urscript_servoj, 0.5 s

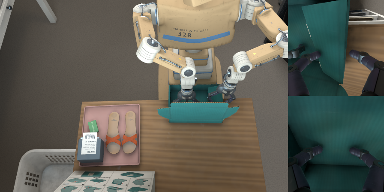R joints 115 -4 -119 90 -61 4 94, 452 -64 750, 26 -1 -97, 2 100 -1, 58, tips 0 -37 137, 0 37 137. L joints 112 22 -105 106 -63 2 84, 434 106 790, 19 -23 -95, 4 97 -23, 62, tips 0 37 137, 0 -41 138. Torso joints 334. Base. Camera 1022 -125 2155, -42 -11 -90, -2 99 -11
servoj([2.0000, -0.0659, -2.0780, 1.5660, -1.0689, 0.0779, 1.6481]) # right
rq_move(138) # right
set_thumb([0.000, -0.037, 0.137]) # right
set_index([0.000, 0.037, 0.137]) # right
servoj([1.9461, 0.3804, -1.8353, 1.8420, -1.0937, 0.0396, 1.4701]) # left
rq_move(130) # left
set_thumb([0.000, 0.037, 0.137]) # left
set_index([0.000, -0.041, 0.138]) # left
set_torso([0.334])
set_base([0.000, 0.000, 0.0000])

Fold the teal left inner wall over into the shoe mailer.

servoj([1.9823, -0.0643, -2.0862, 1.5645, -1.0543, 0.0636, 1.6472]) # right
set_thumb([0.000, -0.036, 0.138]) # right
set_index([0.000, 0.039, 0.139]) # right
servoj([1.9719, 0.2357, -1.8756, 1.7722, -1.2009, 0.0457, 1.5073]) # left
rq_move(162) # left
set_index([0.000, -0.036, 0.138]) # left
set_base([0.000, 0.000, 0.0002])
